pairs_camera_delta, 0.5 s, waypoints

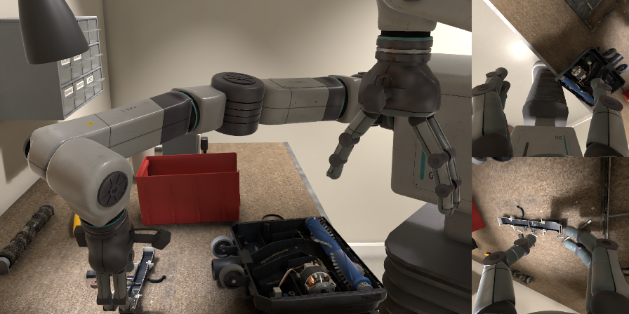R -173 195 705, 0 73 69, -1 69 -73, 45, tips 0 -32 145, 12 30 147, -12 30 147. L 189 32 563, 0 95 31, -74 -21 64, 126, tips 0 75 145, 12 -74 147, -12 -74 147. Camera 486, 0 -95 -31

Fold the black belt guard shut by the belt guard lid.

R: position x=-1 y=+37 z=+28 grip=+1 thumb thumb_x=+0 thumb_y=+0 thumb_z=+1 index index_x=+0 index_y=+0 index_z=+0 middle middle_x=+0 middle_y=+0 middle_z=+0 | L: position x=+0 y=+0 z=+0
